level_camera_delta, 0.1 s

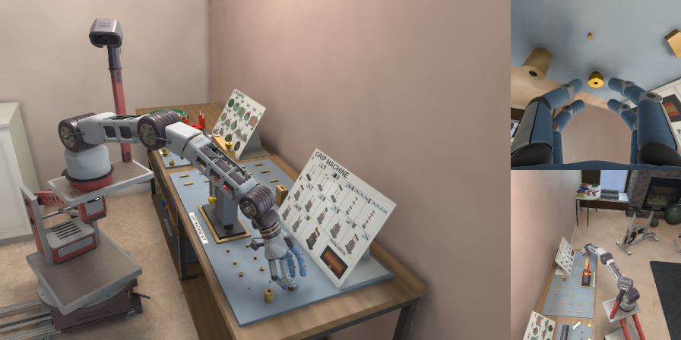R 137 742 805, 45 87 -22, 45 -1 89, 37, tips 18 -26 147, 18 26 147, -18 26 147, -18 -26 147. Base. Camera 798, 2 44 90, 100 -4 0

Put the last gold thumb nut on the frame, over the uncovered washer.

R507513497500500500499t500500500i500500500m500500500r500500500 B500500500
